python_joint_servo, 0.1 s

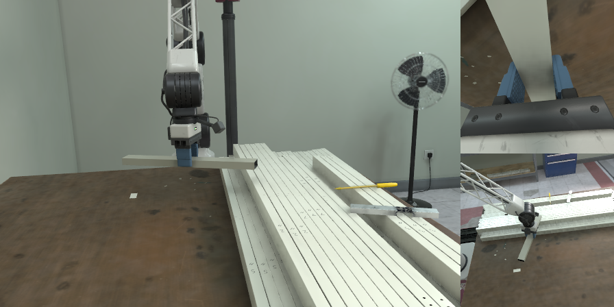R joints 3 1 22 112 1 45 -71, 676 -34 132, 0 1 -100, 92 -38 -1, 39. Camera 1823 -54 411, -97 12 -23, 13 99 -3
arm.servo_j([0.054, 0.011, 0.390, 1.954, 0.011, 0.789, -1.240])
arm.gripper.move(0.039)

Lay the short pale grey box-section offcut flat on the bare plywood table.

arm.servo_j([0.121, 0.065, 0.386, 1.895, 0.004, 0.795, -1.301])
arm.gripper.move(0.000)
